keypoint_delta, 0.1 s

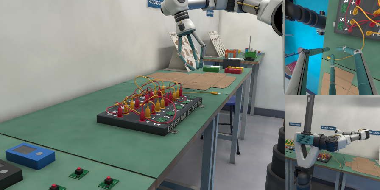R 233 162 1132, 31 93 -18, -61 34 71, 23, tips 0 -18 200, 16 9 200, -15 9 200. Base. Camera 1102, 0 25 97, 100 -1 0

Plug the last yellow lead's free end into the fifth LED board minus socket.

R523505548534476488526493483t500499500i501500500m500500500 B500500500
